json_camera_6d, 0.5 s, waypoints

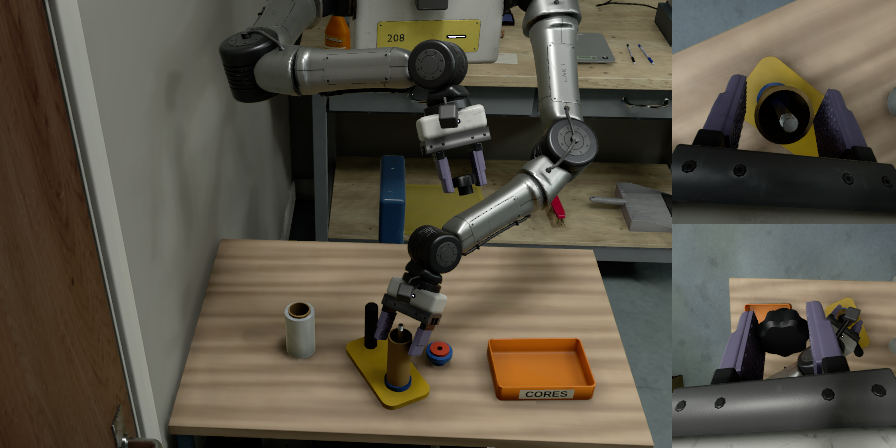R 187 -63 1233, 22 97 6, -97 22 -2, 38. L 111 205 1472, -35 93 7, -81 -34 48, 59. Base. Camera 2004, -1 -81 -58
{"right": {"position": [0.187, -0.063, 1.233], "rotation": [0.029, 0.051, -0.998, -0.975, 0.224, -0.016], "gripper": 0.038}, "left": {"position": [0.111, 0.205, 1.472], "rotation": [-0.471, -0.109, -0.875, -0.810, -0.341, 0.478], "gripper": 0.059}, "base": [0.000, 0.000, 0.000]}

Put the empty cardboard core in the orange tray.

{"right": {"position": [0.188, -0.063, 1.233], "rotation": [0.028, 0.051, -0.998, -0.974, 0.224, -0.016], "gripper": 0.031}, "left": {"position": [0.108, 0.212, 1.473], "rotation": [-0.469, -0.116, -0.876, -0.809, -0.341, 0.478], "gripper": 0.053}, "base": [0.000, 0.000, 0.000]}
